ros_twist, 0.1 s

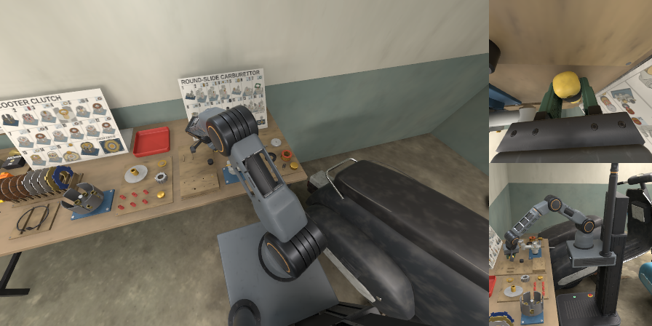R 594 96 21, 15 -45 -88, 96 29 1, 33. Base. Head -17 54. Camera 11 145 650, 57 -17 -80, -29 -96 0

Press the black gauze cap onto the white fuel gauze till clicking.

twist: {linear: {x: 0.000, y: 0.000, z: 0.000}, angular: {x: 0.00, y: 0.00, z: 0.00}}
gripper: {position: 0.000}
cmd_vel: {linear: {x: 0.000, y: 0.000}, angular: {z: 0.00}}
head: {pan: 0.00, tilt: 0.00}
